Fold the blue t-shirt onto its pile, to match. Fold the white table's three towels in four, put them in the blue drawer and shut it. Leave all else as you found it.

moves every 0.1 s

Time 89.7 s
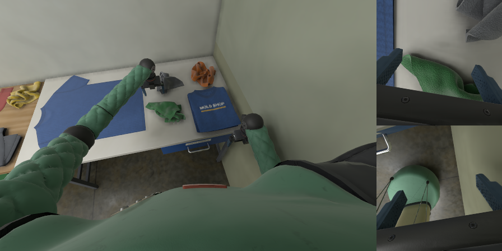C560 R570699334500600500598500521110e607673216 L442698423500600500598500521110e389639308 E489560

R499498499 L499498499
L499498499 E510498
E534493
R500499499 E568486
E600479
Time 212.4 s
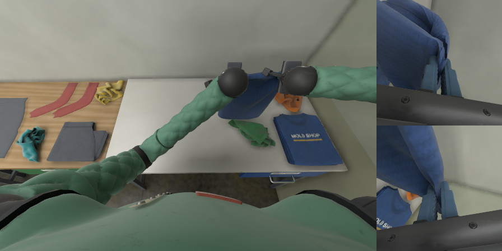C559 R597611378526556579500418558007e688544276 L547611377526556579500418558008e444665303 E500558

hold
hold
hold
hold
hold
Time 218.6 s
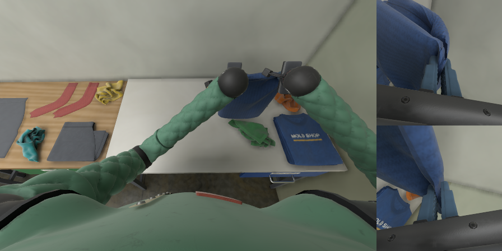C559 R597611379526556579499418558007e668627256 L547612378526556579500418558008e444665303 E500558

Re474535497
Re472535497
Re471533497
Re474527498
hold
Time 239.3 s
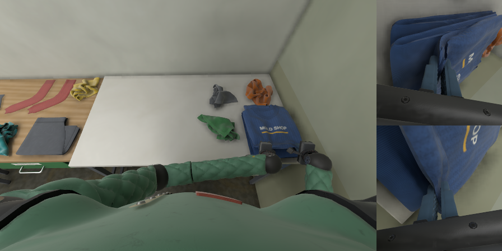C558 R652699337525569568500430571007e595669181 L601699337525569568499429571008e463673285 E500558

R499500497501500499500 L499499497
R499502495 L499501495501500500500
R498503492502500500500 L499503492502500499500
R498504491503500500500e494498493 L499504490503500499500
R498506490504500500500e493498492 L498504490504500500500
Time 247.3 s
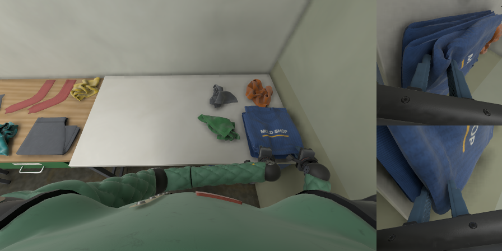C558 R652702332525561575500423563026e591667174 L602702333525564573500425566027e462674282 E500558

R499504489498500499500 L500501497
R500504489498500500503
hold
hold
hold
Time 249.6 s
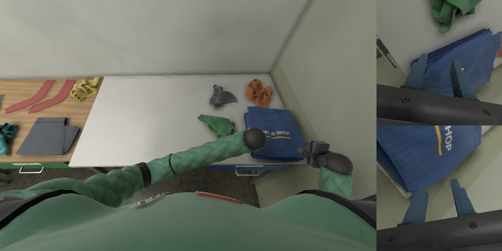C558 R646677325525573564504433575037e596665173 L571677335520589541545454577037e446674287 E500558

R495490499 L465490506496509509500e481492520
R494491500499500500500 L465492507496509509500e480492519
R494491500499501501500 L466493506496509509500e480491517
R495492499498501501500 L465493506496509509500e479490517
R495494499498500500500 L465494506496508508500e479491516
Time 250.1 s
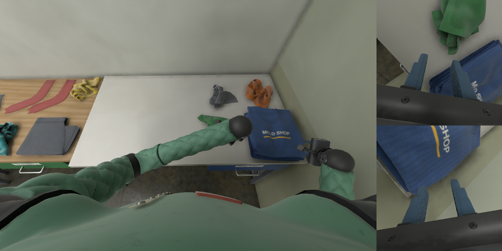C558 R644673326525575561505436577037e598666175 L553673339512594532564468570037e434670296 E500558

R495495499499500500503 L465495507496508508503e478491515
R495495499499500500500 L465497507496509508500e477490514
R496496499 L466497507496508508500e478490513
R497498499499500500500 L471498506497506506500
R497499499 L478498504498504505500
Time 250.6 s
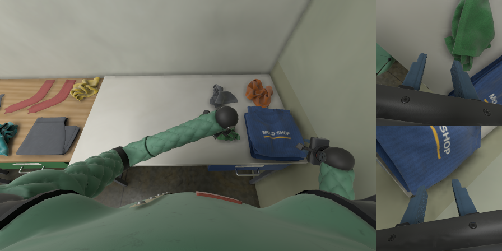C558 R643672326525576560505437578040e599666176 L537672343504597524576482562040e421665302 E500558

L489499501
L496499500500501501500
L499499499
hold
hold
hold
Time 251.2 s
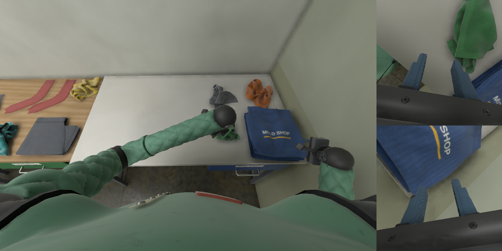C558 R642672326525576560505437578040e598666176 L535672343502597524577483561040e419664303 E500558

R498498500
hold
L499499499
R499499499
hold
L499499499
R496497499499501501500 L495499501500502500500
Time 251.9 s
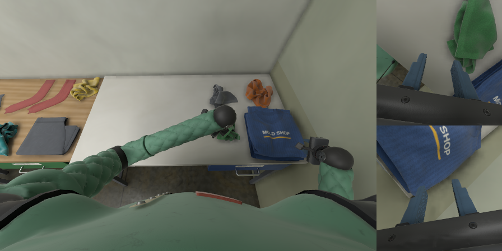C558 R642672326525576560505438578040e598666176 L535672343502597524577483561040e419664303 E500558

R490494499498504503500 L487499503500505501500
R483491499497507504500 L477499507500509502500
R477489500495509506500 L469499509500513502500e465485511
R472488500494511508503 L463499511500516503503
R471488500494511508500e485517533 L463499511500517503500
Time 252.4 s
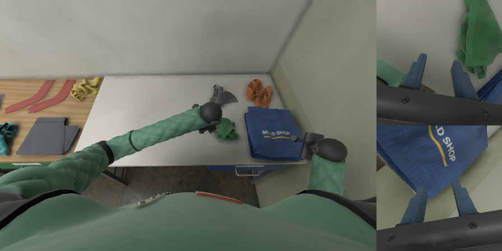C558 R632668326524583550523445580040e594672185 L521672348503597523589487543043e405659306 E500558

R472490499494511508500e483516534 L466499511500517503500
R474492499494511508500e483515534 L468499510500517503500
R473495500494512508500 L470498510500517503500
R474497500495512509500 L472499509500516503500
R472499501496512510500 L473499510501515502500
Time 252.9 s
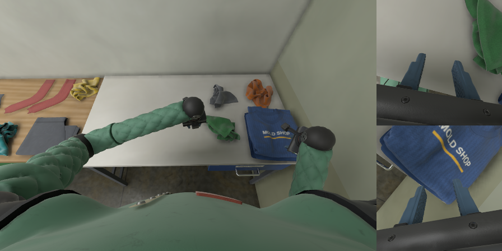C558 R618665326520591536547459578043e584679199 L506673353505597522599492514043e386648309 E500558

R472499501497512511500 L474500509501514502503
R472499501497512511503e467511531 L475501508501514502500
R473500501497512512500 L476501508502514502500
R473501502497513512504 L476501509502513502500
R473502502498513511500 L478501508501513502500e475480501
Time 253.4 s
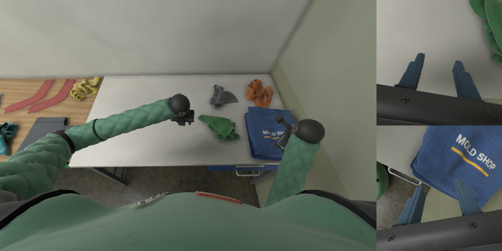C558 R604666327508596528571475566047e567684212 L494674358507597523599495489046e372639308 E500558

R474502502498512511500 L480502508501514502500
R475503502498512512500e490502512 L481502508502514502500
R475504503497513512500e523500498 L482503507502514502503
R477506501497512512500e532499492 L485502507502513501500
R480507501498511511503e518499497 L489502506501511501500
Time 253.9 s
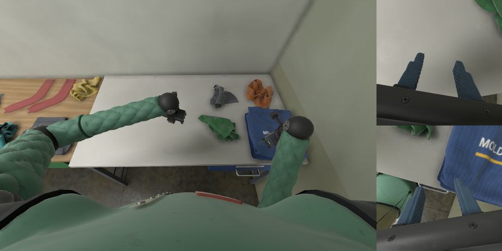C559 R591668328494597524587494549047e566684214 L484676362510597524594499465049e361630308 E500558

R483506502499509509500e502501502 L491502504501509502500
R489503502499505505500e497501505 L495501503501506501500
L497500501
hold
R501499498
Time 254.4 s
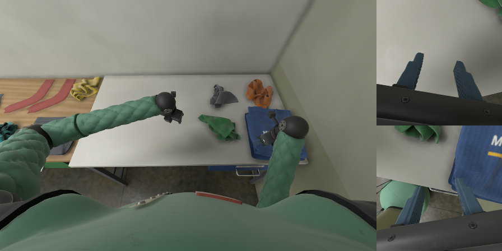C559 R587670329489597523590500543050e566684214 L482676363511596524591500459049e358628307 E500558

hold
hold
hold
hold
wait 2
R503500499 L503499499
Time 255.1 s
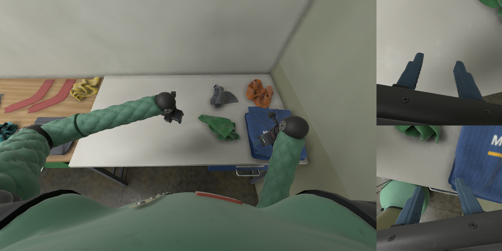C559 R587670329489597523590500543050e566684213 L482676363511596524591500459049e358628307 E500558

hold
hold
hold
R497502500502498499500
R492504501505496497497
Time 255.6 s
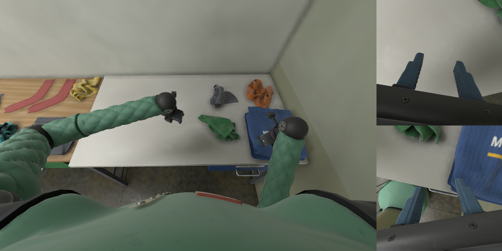C559 R587671329490596524590498545050e566684213 L482676363511596524591500459049e359628307 E500558

R488507503507493494500
R485509505509490492500
R483511506510489491500
R483511506510489491500
R484511506510490491500
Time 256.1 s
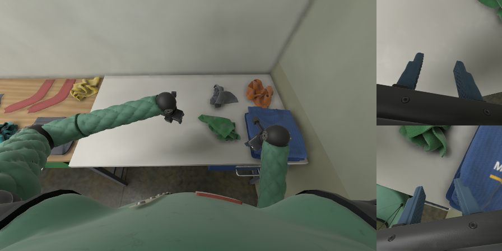C558 R578676333499592539578477558047e570681200 L482676364511596524591500459049e359628308 E500558

R484512506510490491497
R485512506510489491500
R485512507510489491500e508493482
R486512507510489492500e507493483
R486512507510489492500e509494485
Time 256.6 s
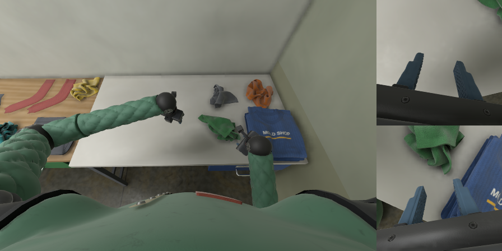C558 R570683337504584555561454565044e574677188 L483677364511596524591500459049e359628308 E500558

R487513506510490491500e512494487
R487513506510490491497e513495488
R487513506510490491500
R488513507509490490496
R489515507509490489500
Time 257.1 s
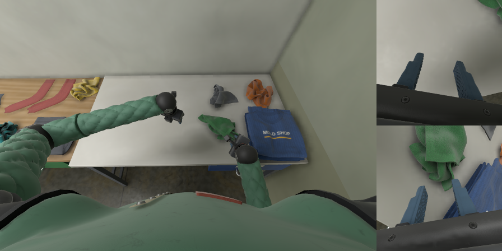C558 R563691341507572569538434565040e580673181 L483676364511596524591500459049e359628308 E500558

R489515507509490489500
R489515507509490490500
R489515507509490490500
R490516507509490490500
R490516506509491490497
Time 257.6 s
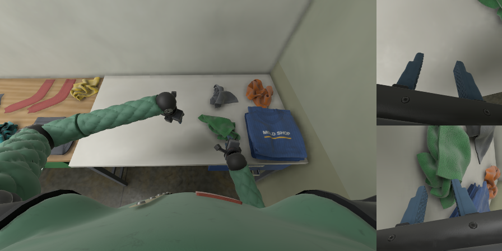C558 R556699345506558581513419557040e586671179 L482676364511596524591500459049e359628308 E500558

R493513505507492492497
R495509503505494494497
R498504502
R500501500501499499500
hold
